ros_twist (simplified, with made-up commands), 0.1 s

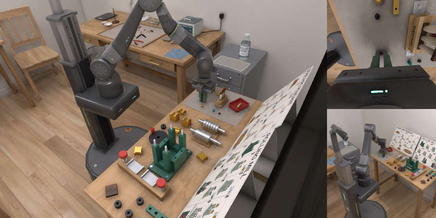R 573 145 14, 0 0 -100, 99 -16 0, 11. Base. Camera 900 -751 753, -42 64 -64, 87 49 -7

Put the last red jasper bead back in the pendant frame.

twist: {linear: {x: -0.009, y: 0.003, z: 0.029}, angular: {x: 0.00, y: 0.00, z: 0.00}}
gripper: {position: 0.000}
cmd_vel: {linear: {x: 0.000, y: 0.000}, angular: {z: 0.00}}
